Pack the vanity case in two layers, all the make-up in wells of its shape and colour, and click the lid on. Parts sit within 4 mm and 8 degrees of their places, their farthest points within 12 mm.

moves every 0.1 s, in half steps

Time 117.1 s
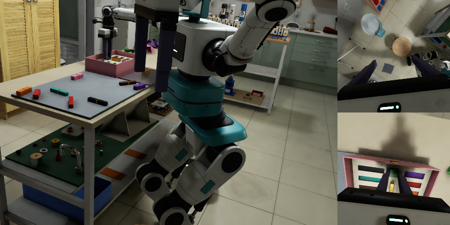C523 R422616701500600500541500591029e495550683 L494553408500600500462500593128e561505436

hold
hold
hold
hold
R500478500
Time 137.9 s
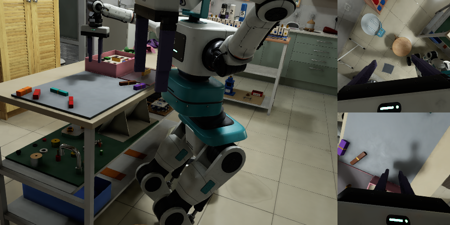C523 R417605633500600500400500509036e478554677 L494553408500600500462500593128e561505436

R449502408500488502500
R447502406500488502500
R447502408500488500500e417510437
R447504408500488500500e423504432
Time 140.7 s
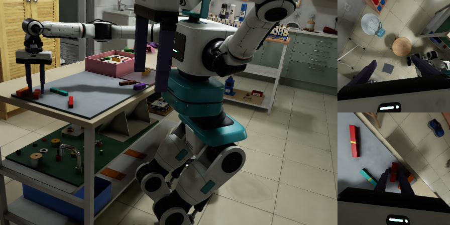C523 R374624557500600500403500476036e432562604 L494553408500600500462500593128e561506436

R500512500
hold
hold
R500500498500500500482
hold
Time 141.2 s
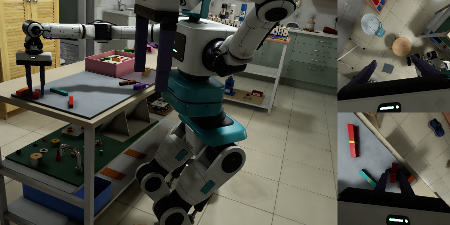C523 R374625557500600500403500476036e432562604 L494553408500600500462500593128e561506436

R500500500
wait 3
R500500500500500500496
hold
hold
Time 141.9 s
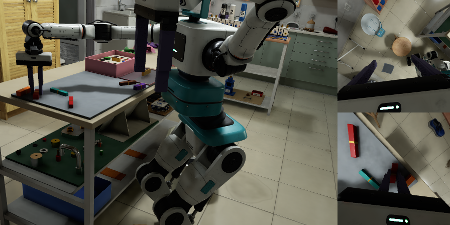C523 R374625557500600500403500476021e432562604 L494553408500600500462500593128e561506436

R500476500
R500452502
R505430510500502500500
R510422523
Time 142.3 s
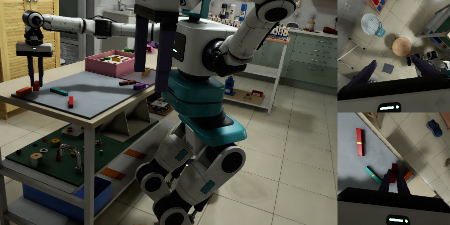C523 R375614558500600500403500477021e432558605 L494553408500600500462500593128e561506436

R517430541500504500500
R523448558500508500500
R532470577500510498500
R539488591500510498500
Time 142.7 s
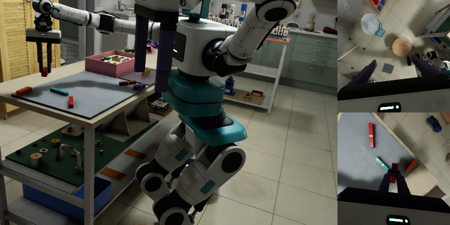C523 R380604572499600500402499482021e433555620 L494553408500600500462500593128e561506436

R542496600500512498500
R542498602500512498500
R542498602500512498500
R542498602500512498500
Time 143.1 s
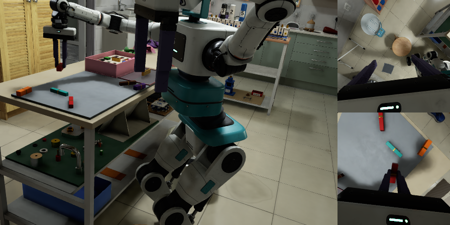C523 R390603595499600500400499491021e441557643 L494553408500600500462500593128e561506436

R542498602500512498500
R542498602500512498500
R542498602500512498500
R542496600500512498500
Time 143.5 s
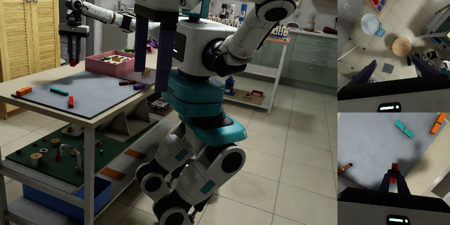C523 R399603617499600500400499501021e454557661 L494553408500600500462500593128e561506436

R542498600500512498500
R542498602500512498500
R542496602500512498500
R540496601502512500500
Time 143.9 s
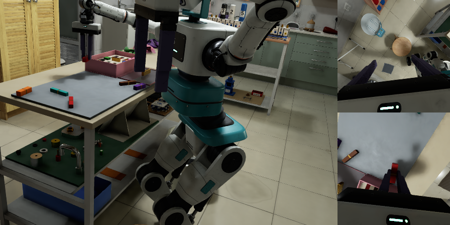C523 R408602640500600499400500510021e470556673 L494553408500600500462500593128e561506436

R540498600502512500500
R542498600500512498500
R542496602500512498500
R540496601500512500500
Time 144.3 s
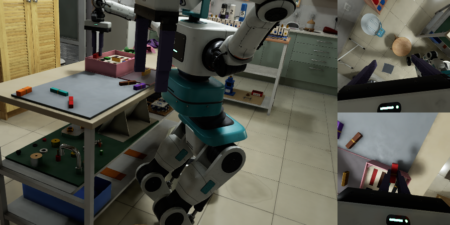C523 R417602662500600499402500519021e486553680 L494553408500600500462500593128e561506436

R540498600502512500500e559498517
R542498602502512500500
R542496602502512500500
R542496602500514500500
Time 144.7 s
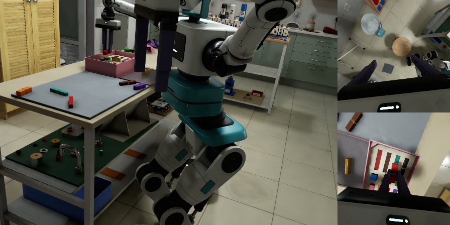C523 R426601684500600500404500528021e498552683 L494553408500600500462500593128e561506436

R540498600500512500500
R540498600502512498500
R539498593502512498500e522484500
R534502583502510500500
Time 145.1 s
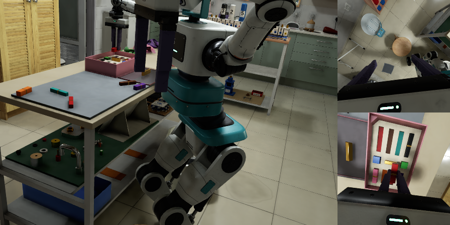C523 R435601705500600499407500537021e505550684 L494553408500600500462500593128e561506436

R527512566502508500500
R520522550502506500500
R514534531
R507540517
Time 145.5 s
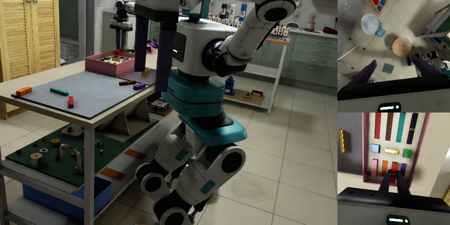C523 R439607715500600500408500540021e507549684 L494553408500600500462500593128e561506436

R503534508500502500500
R502522504
R500512500
R500506498
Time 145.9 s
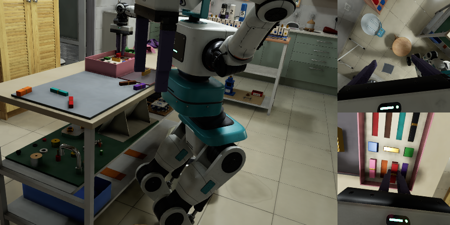C523 R439611715500600500409500541021e507550684 L494553408500600500462500593128e561506436

hold
R498500500
hold
hold
R500506500
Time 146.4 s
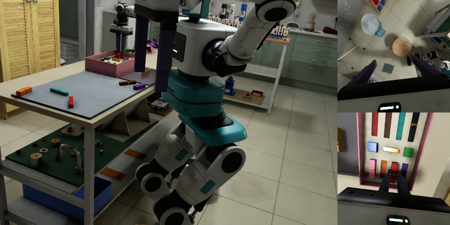C523 R439611715500600500409500541021e507550684 L494553408500600500462500593128e561506436

R500512500
R500516500
R500516500
R500512500
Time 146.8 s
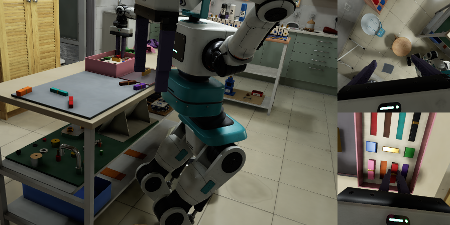C523 R439614715500600500409500541021e507550684 L494553408500600500462500593128e561506436

R500510500500500500510
R500506500500500500507
hold
hold
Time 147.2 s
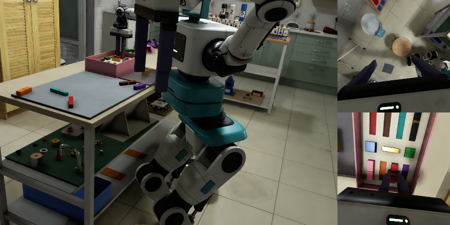C523 R439616715500600500409500541025e507550684 L494553408500600500462500593128e561506436

hold
hold
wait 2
R500478500e500504500
R500454496500498500500
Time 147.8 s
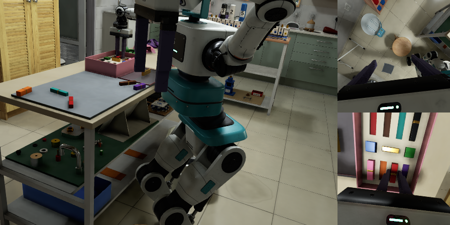C523 R439614715500600500409500541028e507550684 L494553408500600500462500593128e561506436

R495446484500494500500
R490448469500490500504
R482464444500484500500
R474484424500478500500
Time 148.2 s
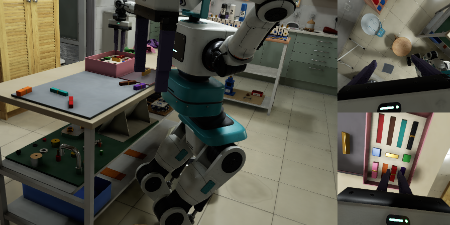C523 R437603708500600500406500533028e507549684 L494553408500600500462500593128e561506436

R469496409500472500500e488510501
R468502399500470500500e482510501
R466504395498468500500
R466504395498468498500
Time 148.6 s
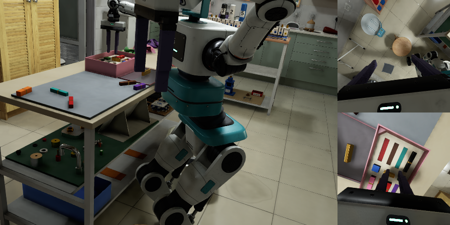C523 R430603687500600501401499511032e504550684 L494553408500600500462500593128e561505436

R466504395498470500500
R466504395498470500500
R466502397498468500500
R466502397500468500500
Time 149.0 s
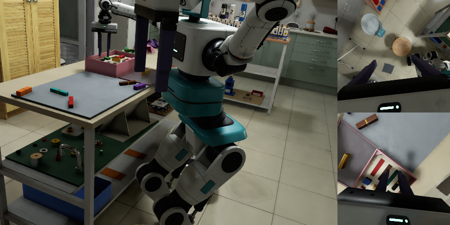C523 R422604664500600500401500488032e494551682 L494553408500600500462500593128e561505436

R466502397500470500500
R466504395498470500500
R466504395498468500500
R466504397498468500500
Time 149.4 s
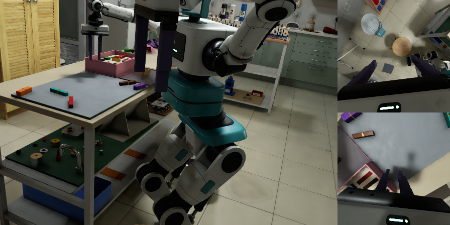C523 R415605641500600501407500464032e478554678 L494553408500600500462500593128e561505436

R466502397498468500500
R466502397500470500500
R466502397500470502500e424510448
R466504395500468502500e429508440
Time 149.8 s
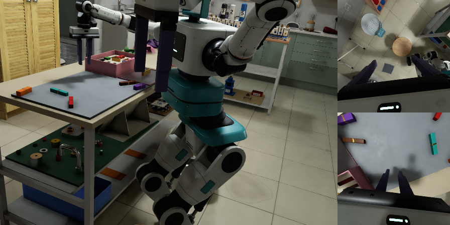C523 R408605618500600500418500443032e461558667 L494553408500600500462500593128e561505436

R466502397500468500500e431508434
R468504397498468500500e433504428
R466504397498470502500
R466502397500470502500
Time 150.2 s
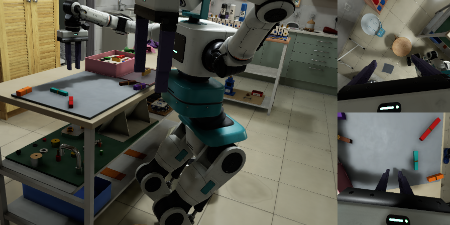C523 R400606595500600500434500425032e446559651 L494553408500600500462500593128e561506436

R468506403500472500500
R473514416500474500500
R477524434498480502500
R484532451498484502500
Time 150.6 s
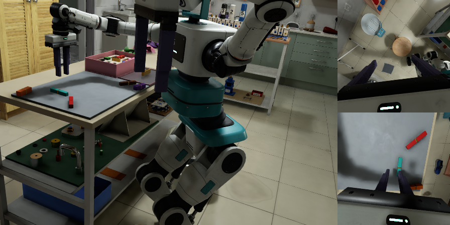C523 R394609577501600500449501414032e437560635 L494553408500600500462500593128e561506436

R488542469500490502500
R493546481
R497536492498498500500
R500522498
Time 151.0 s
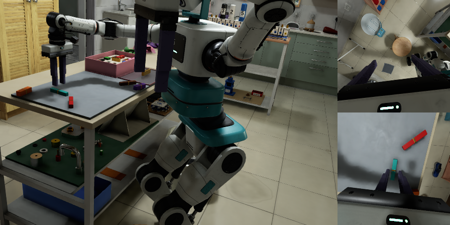C523 R393618572500600500454500411032e436563631 L494553408500600500462500593128e561506436

R500512502
R500506500500500502500
hold
hold
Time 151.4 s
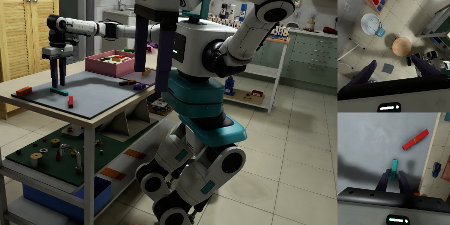C523 R393619572500600500454500411032e436564632 L494553408500600500462500593128e561506436

hold
R500516500
R500530498
R500530500
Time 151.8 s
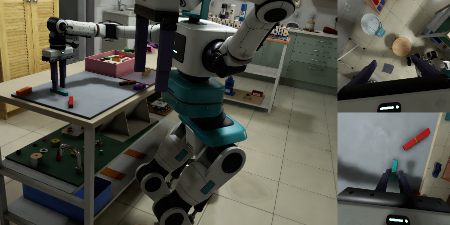C523 R393623571500600500454500411032e437565632 L494553408500600500462500593128e561506436

R500522500
R500512500
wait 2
R500500500500500500482
hold
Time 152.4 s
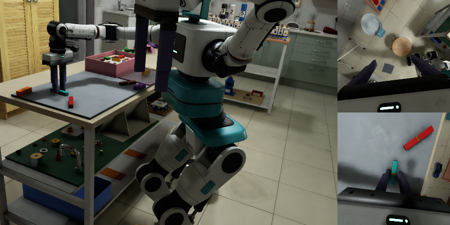C523 R393626571500600500454500411032e437566632 L494553408500600500462500593128e561506436

hold
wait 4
R500500500500500500496
hold
hold
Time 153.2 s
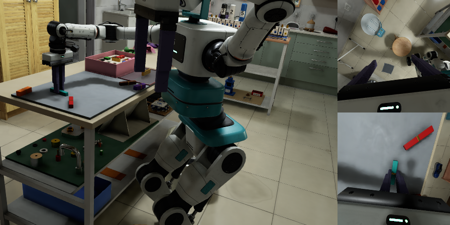C523 R392626571500600500454500411016e437566632 L494553408500600500462500593128e561506436

R500476500
R502452502500502500500
R503432510500506500500
R506424525500510498500
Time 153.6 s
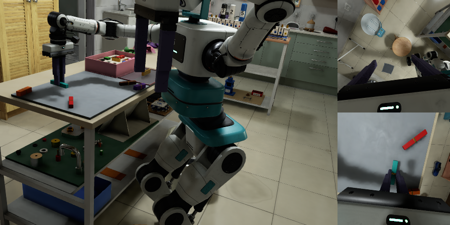C523 R393614573499600500451500413016e437563632 L494553408500600500462500593128e561506436

R513436543500516498500
R519456562502524500500
R522474578500532500500
R525488588500536498500
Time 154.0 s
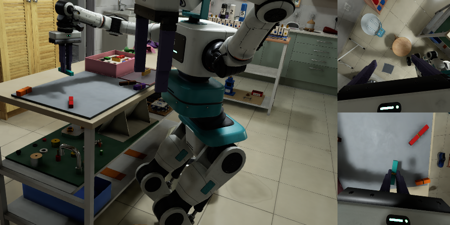C523 R397606588499600500435499424016e441559643 L494553408500600500462500593128e561506436

R527494594500538498500
R527494594500538500500
R527494592500538500500
R527494592500538498500
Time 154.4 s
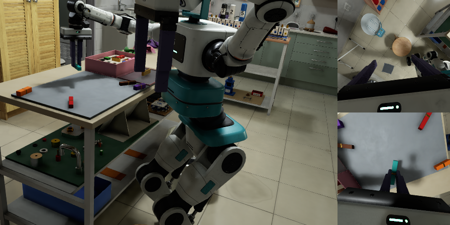C523 R403604608499600500416499446016e452559659 L494553408500600500462500593128e561506436

R527496592500536498500
R527496592502536498500
R527494592502538500500
R527494592500538500500
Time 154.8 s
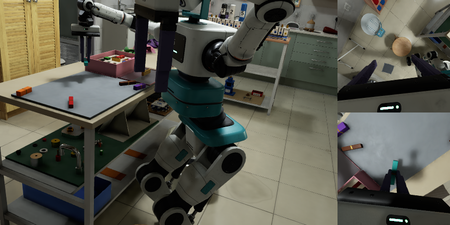C523 R409603629499600500404499473016e465557670 L494553408500600500462500593128e561506436

R527494594500538498500
R527494594500538498500
R525494592500536500500
R525494592502536500500
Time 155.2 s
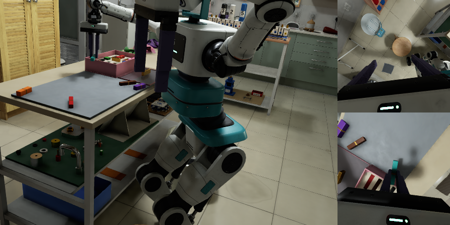C523 R415602649500600499400500501016e480555678 L494553408500600500462500593128e561506436

R527494592502538500500
R527494592500538500500
R523496586500534500500
R520500576502530500500
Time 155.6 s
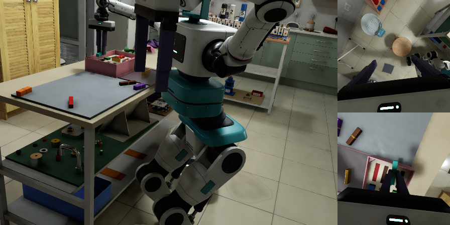C523 R420601669500600499404500528016e491552682 L494553408500600500462500593128e561506436

R517510560502524500500
R514522545500518500500
R510534531500512500500
R505540518502508500500
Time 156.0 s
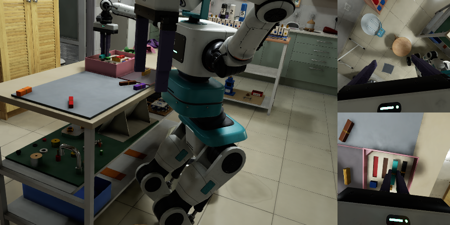C523 R423607678500600500408500540016e497551683 L494553408500600500462500593128e561506436

R501534508
R500522502
R500512500
R500506500
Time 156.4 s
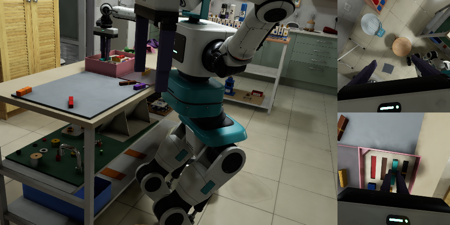C523 R423611678500600500409500541016e498551683 L494553408500600500462500593128e561506436

hold
hold
R500508498
R500514498
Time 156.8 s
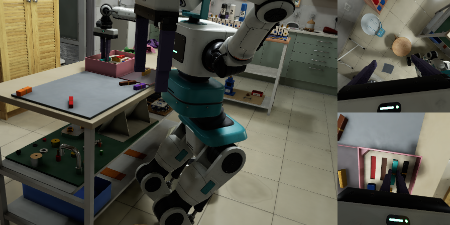C523 R423613678500600500409500540016e498550683 L494553408500600500462500593128e561506436

R498516500
R500516502
R500514500
R500510500500498500510
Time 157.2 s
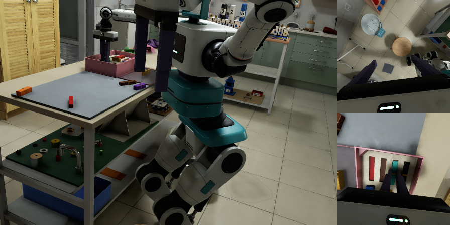C523 R423616678500600500408500540016e498550683 L494553408500600500462500593128e561506436

R500504500500498500507
hold
hold
hold
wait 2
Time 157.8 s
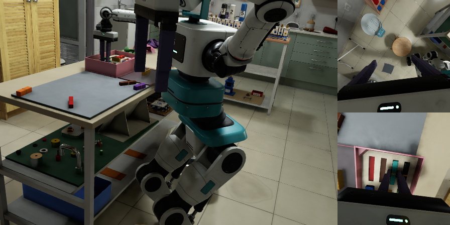C523 R423616678500600500408500540023e498550683 L494553408500600500462500593128e561506436

hold
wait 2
R500478500
R498456496
R491446485498500500500
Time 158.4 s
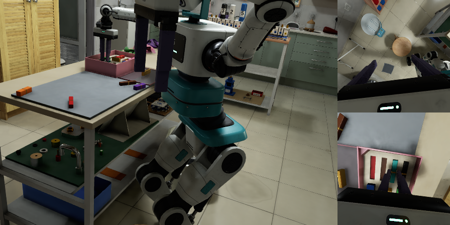C523 R423611678500600500408500540023e498550683 L494553408500600500462500593128e561506436

R484450473498500500512
R474466452496498502500
R463484431496498502500
R453498416494498502500
